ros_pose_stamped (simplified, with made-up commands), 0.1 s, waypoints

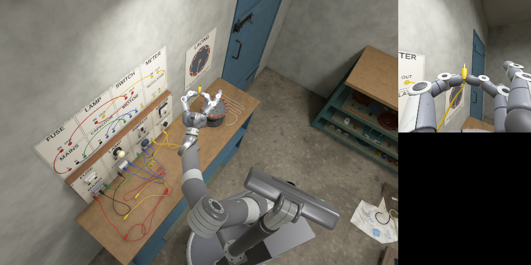R 594 70 1453, 78 -48 39, -52 -85 0, 5, tips 0 -16 159, 30 94 176, 0 12 161, -30 94 177. Base. Camera -119 443 2381, 47 -26 -85, -38 -92 7
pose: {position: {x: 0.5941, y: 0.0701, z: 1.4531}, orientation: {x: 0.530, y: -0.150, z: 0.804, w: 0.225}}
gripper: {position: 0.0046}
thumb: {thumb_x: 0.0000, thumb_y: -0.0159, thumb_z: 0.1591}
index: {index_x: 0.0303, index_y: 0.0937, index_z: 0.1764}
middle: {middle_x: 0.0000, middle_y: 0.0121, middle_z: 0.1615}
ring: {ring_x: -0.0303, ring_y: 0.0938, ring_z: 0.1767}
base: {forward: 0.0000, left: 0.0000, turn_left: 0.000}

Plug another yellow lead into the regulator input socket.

pose: {position: {x: 0.5962, y: 0.0649, z: 1.4551}, orientation: {x: 0.530, y: -0.152, z: 0.803, w: 0.228}}
gripper: {position: 0.0000}
thumb: {thumb_x: 0.0000, thumb_y: -0.0068, thumb_z: 0.1532}
index: {index_x: 0.0303, index_y: 0.0938, index_z: 0.1763}
middle: {middle_x: 0.0000, middle_y: -0.0010, middle_z: 0.1534}
ring: {ring_x: -0.0303, ring_y: 0.0930, ring_z: 0.1762}
base: {forward: 0.0002, left: 0.0000, turn_left: -0.001}
